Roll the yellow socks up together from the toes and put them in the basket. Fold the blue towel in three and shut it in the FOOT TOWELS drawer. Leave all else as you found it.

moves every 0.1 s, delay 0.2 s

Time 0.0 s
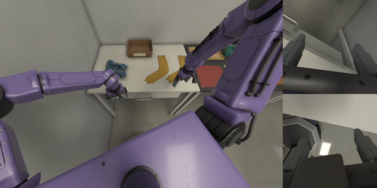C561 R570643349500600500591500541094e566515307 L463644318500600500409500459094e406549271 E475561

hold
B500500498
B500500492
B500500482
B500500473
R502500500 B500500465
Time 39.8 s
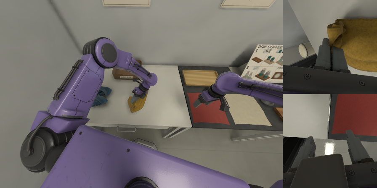C558 R590632310500600500598500522064e619539242 L484657327440569460558572538008e471559319 E517558

L505506503496500507500
L502498503499500503507
L506493505
L512490509501500499500
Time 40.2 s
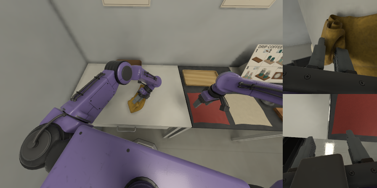C558 R589632310500600500598500522064e619539242 L486662328432556453547583531022e477571317 E517558

L516487512503500497500
L515482511506500491500
L507476507512499483500
L498472502518500475515
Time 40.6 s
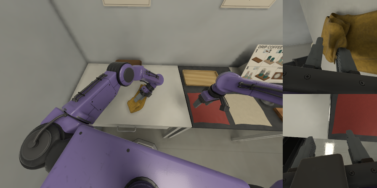C558 R590632310500600500598500522064e619539242 L491658331432558454548582532029e479571317 E517558

L490474498522500469500e438416499
L485480496523501466532e425426492
L481486495523500465500
L479489495524500465518
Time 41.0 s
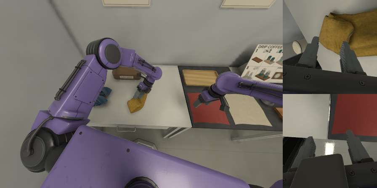C558 R589632310500600500598500522064e619539242 L491649333452582468567557547044e466546318 E517558

L478491494524500465500
L480490493522501467500
L487493492514501478500
hold
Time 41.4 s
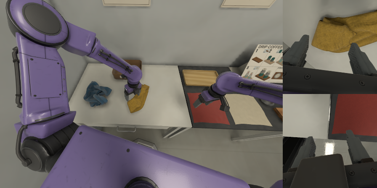C558 R590632310500600499598500522064e619539242 L483644332495600498582506557080e437525310 E517558

L500500499501500498500
hold
hold
L510512504496502506497
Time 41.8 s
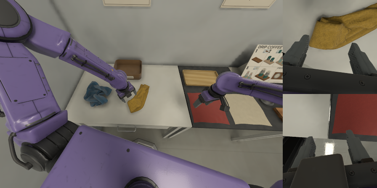C558 R590632310500600500598500522064e619539242 L480642330515598510581482556080e427520303 E517558

L522524507492503512500
L531533510490504516500
L533534510490504516500
L526533507492504512500
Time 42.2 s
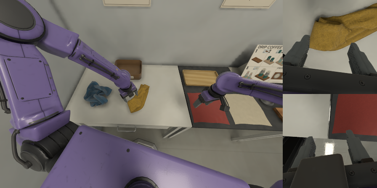C558 R590631311500600500598500522064e620539242 L485648332505600504584493554077e439528312 E517558

L517530503494503508500
L506528501
L500525500499500502485
L497517498499500502500
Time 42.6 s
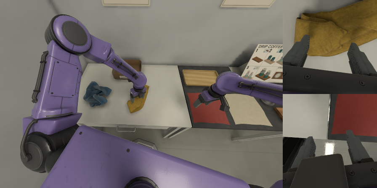C558 R589632310500600500598500522064e619539242 L493659334491599494586511551077e449538318 E517558

L495507497499500503485
L493501496498500503500
L492499496498500504490
L492500496497500504490
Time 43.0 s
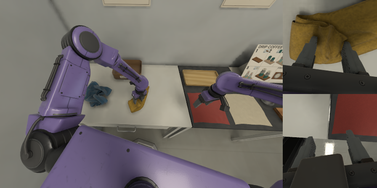C558 R590632310500600500598500522064e619539242 L493666333487599492585515550049e454544320 E517558

L493500497497500506490
L496500498495500508490
L499500499494500511490
L500500499493500512490
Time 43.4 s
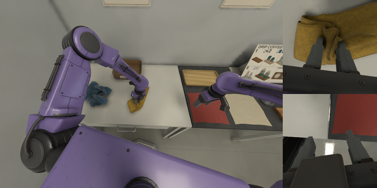C558 R590632310500600500598500522064e620539242 L490666332482598489584522549029e454544320 E517558

L501500500493500512491
L501500500495500508491
L501500500497500505495
L501499500499500502495
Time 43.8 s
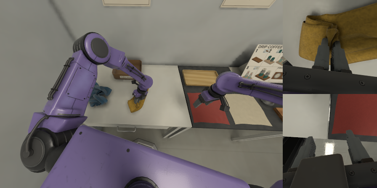C558 R590632310500600500598500522064e619539242 L490666332466592480579539547011e461550321 E517558

hold
L500500500
hold
hold
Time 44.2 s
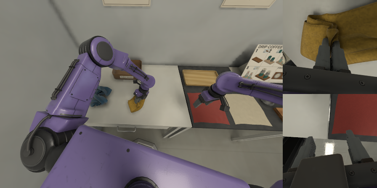C558 R590632310500600500598500522064e619539242 L490666332464591478578542546008e462551321 E517558

hold
L497499499493500511500
L495497498488500521505
L497497498486501523500
L499496499490501518512
L499497499494501510500
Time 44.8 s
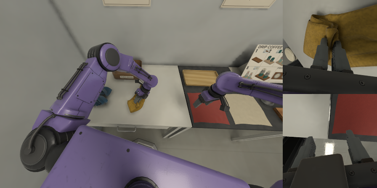C558 R590632310500600500598500522064e620539242 L489665332450581470570558541014e467555320 E517558

L500498500
L506491504
L512481507501500499500
L514470508505500493500e490473500
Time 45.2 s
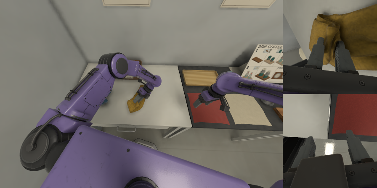C558 R590632310500600500598500522064e619539242 L489663332440572465562570536026e474563319 E517558

L510464506509499486511e474453500
L498464503514499477500
L488468500517500470522
L479477497519501466500
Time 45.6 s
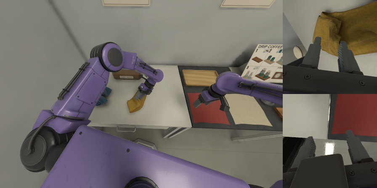C558 R589632310500600500598500522064e619539242 L493652334449581471569559541037e470554318 E517558

L474485495520501465522
L471491493520500465500
L474492492519500466500
L484495492512500477500
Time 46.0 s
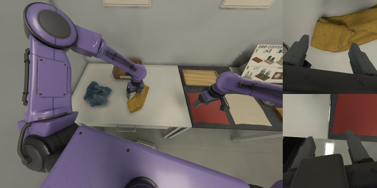C558 R590632310500600500598500522064e619539242 L485644334489599495586513550080e443531314 E517558

hold
L500500499501500498500
hold
hold
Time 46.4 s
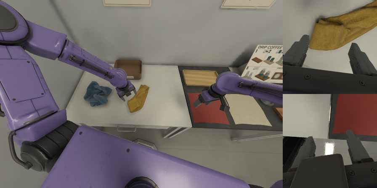C558 R590632310500600500598500522064e620539242 L480642332515598509585482550080e422524306 E517558

L510513503496500507496
L521526506493500513493
L532535508490500517500
L534536507490500517500
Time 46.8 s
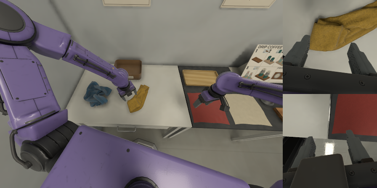C558 R590632311500600500598500522064e620539242 L482645333510599506586488550073e425525307 E517558

L526533504492500513500e546536522
L515530501495501508497e531531515
L504527500498500504500e518523510
L498523499499500502485
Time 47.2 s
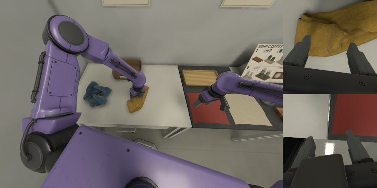C558 R589632310500600500598500522064e618539242 L492658334490599494586512550070e445537318 E517558

L495515498499500502500
L495506497499500503486
L494501496498500504500
L493499496498500504490
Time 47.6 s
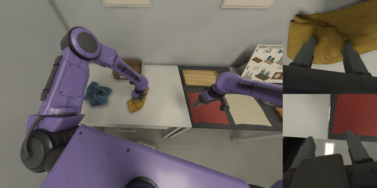C558 R590632310500600500598500522064e619539242 L492666334486599492585516550043e451545321 E517558

L494500496496500506490
L496500498495500508490
L499501500494500510490
L500500501494500512490
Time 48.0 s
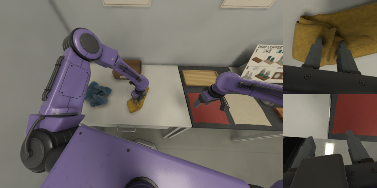C558 R590632310500600500598500522064e620539242 L490666333480597488584523549022e453546321 E517558

L501500501494500511490
L501500500494500509494
L501500501496500506494
L500499500499500502500
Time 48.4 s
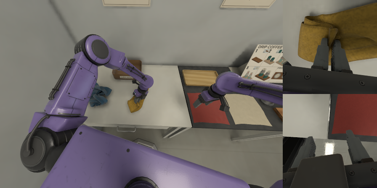C558 R590632310500600500598500522064e619539242 L490666333466592481580539547009e459550321 E517558

L495492497502502497500
L489484493504504493500
L483479491506506490500
L478478489507507487500
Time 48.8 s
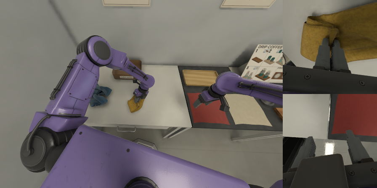C558 R589632310500600500598500522064e619539242 L489664332465592480580540545009e460551321 E517558

L474483487507509484500e449468489
L470489485507511481500
L467495484507512479500
L467499484508512478500
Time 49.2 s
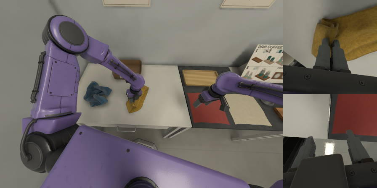C558 R590632310500600500598500522064e619539242 L479657328484599493591517538009e440535317 E517558

L470504486507510480500
L473508488505508482500
L475513492504506484500e448515486
L476517494503506485500e448522486
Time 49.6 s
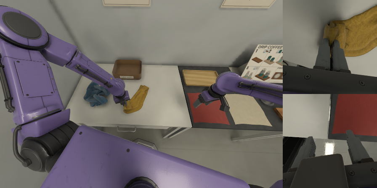C558 R590632310500600500598500522064e620539242 L469657323508600502596492527008e423531312 E517558

L476519495503505486500e452524484
L477518496503505487500e461521484
L485511497503503491500e477513489
Le490505495
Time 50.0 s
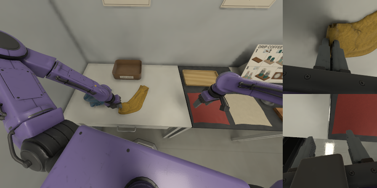C558 R590632310500600500598500522064e620539242 L460663321528596505594472519008e404538306 E517558

L499501500
hold
hold
L500500500499500503500
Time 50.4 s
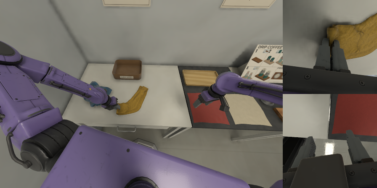C558 R590632310500600500598500522064e619539242 L457666320534594506592466517008e397542303 E517558

L500498501497499515500
L501497501494497528500
L502495501492496537500e583478533
L503495500491495540500e591486529
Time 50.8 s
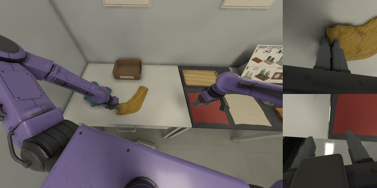C558 R590632310500600500598500522064e620539242 L457665321523597504596477518008e402540305 E517558

L503496500491496540500e589501523
L502498499490498540500e586515518
L502501499490499540500
L503502499490499539500
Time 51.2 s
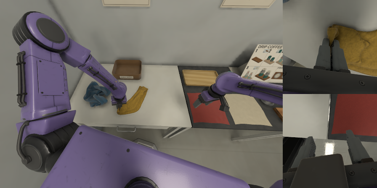C558 R589632310500600500598500522064e619539242 L457664321472596493593529523007e432535316 E517558

L504501499491500533500
L504500499492500526513
L502498499495500516500
L502498500498500507505
